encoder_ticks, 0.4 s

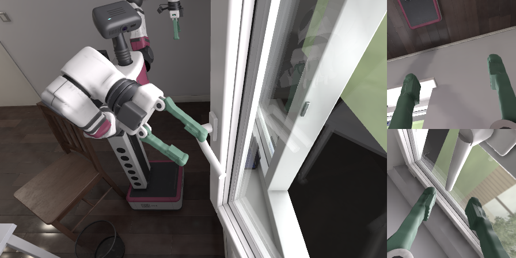R joints 83 97 44 -127 95 -138, 384 -644 1406, 78 -37 -50, 60 23 77, 46. L joints 16 147 100 -32 97 -170, 270 287 1271, 0 0 -100, 0 100 0, 100. Torso joints 749. Camera 413 -874 1675, -6 71 -70, 100 3 -6
2992,3157,2544,607,3126,479,46,2230,3718,3183,1689,3152,115,100,749

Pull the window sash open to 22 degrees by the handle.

3042,3191,2630,509,3248,490,91,2234,3717,3184,1688,3154,117,100,749
